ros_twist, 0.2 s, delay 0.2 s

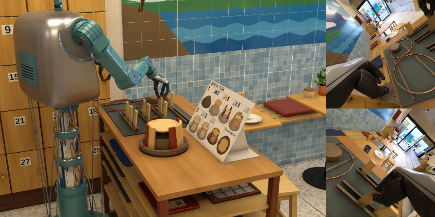R 550 -129 131, -3 2 -100, 93 -38 -4, 6, tips 14 32 125, 21 52 126, 4 55 125. L 450 266 176, 0 0 -100, -99 15 0, 20, tips 15 -29 125, 21 -64 126, 4 -64 125. Base. Camera -1007 -1823 864, 64 69 -33, 73 -68 -1

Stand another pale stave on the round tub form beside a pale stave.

right_twist: {linear: {x: -0.006, y: -0.011, z: 0.234}, angular: {x: 0.01, y: -0.01, z: 0.30}}
right_gripper: {position: 0.000}
right_thumb: {thumb_x: 0.000, thumb_y: 0.000, thumb_z: 0.000}
right_index: {index_x: 0.000, index_y: 0.000, index_z: 0.000}
right_middle: {middle_x: 0.000, middle_y: 0.000, middle_z: 0.000}
left_twist: {linear: {x: 0.000, y: 0.000, z: 0.000}, angular: {x: 0.00, y: 0.00, z: 0.00}}
left_gripper: {position: 0.020}
left_thumb: {thumb_x: 0.000, thumb_y: 0.000, thumb_z: 0.000}
left_index: {index_x: 0.000, index_y: 0.000, index_z: 0.000}
left_middle: {middle_x: 0.000, middle_y: 0.000, middle_z: 0.000}
cmd_vel: {linear: {x: 0.000, y: 0.000}, angular: {z: 0.00}}
